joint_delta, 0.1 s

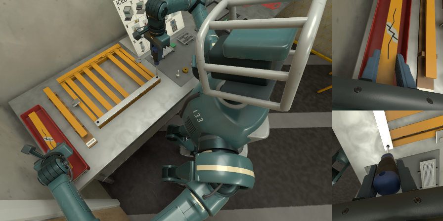R joints 123 73 -90 130 118 -106 -168, 294 -275 195, 1 1 -100, 76 -65 0, 33. L joints 89 45 -94 85 -91 39 2, 642 165 74, 57 -45 -69, -62 -78 0, 27. Torso joints 322. Base. Camera 212 295 743, 1 -47 -88, -99 -11 4

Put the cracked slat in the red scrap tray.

R496503497503495505498467 L498473488471500532503473
